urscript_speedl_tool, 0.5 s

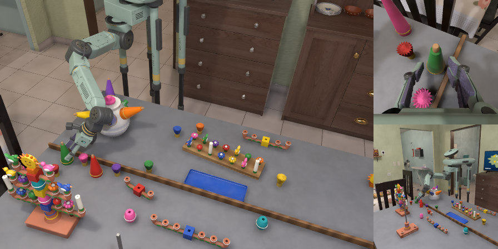R -462 1027 974, -64 77 -7, -11 0 99, 55. Base. Camera 1085, 2 66 75, 100 -3 0

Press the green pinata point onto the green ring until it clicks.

speedl(in_tool([-0.001, -0.001, 0.004, 0.01, 0.00, -0.01]), a=5)
rq_move(178)
set_base([0.000, 0.000, 0.000])
